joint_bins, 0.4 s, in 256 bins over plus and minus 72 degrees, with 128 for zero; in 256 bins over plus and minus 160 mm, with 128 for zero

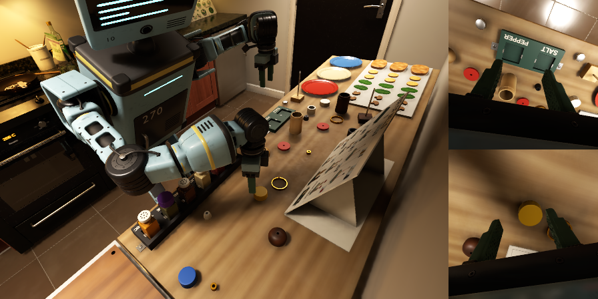R joints 107 13 -80 79 -100 96 -143, 548 -36 921, 0 0 -100, -46 89 0, 63. L joints 133 83 -87 131 -76 103 -127, 345 372 1040, 1 0 -100, -7 100 0, 58. Torso joints 414. Base. Camera 843 -455 1479, -53 56 -64, 77 62 -10

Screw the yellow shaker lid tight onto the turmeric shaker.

126 121 126 117 126 123 121 147 128 130 128 127 128 129 127 135 128 128 128 128
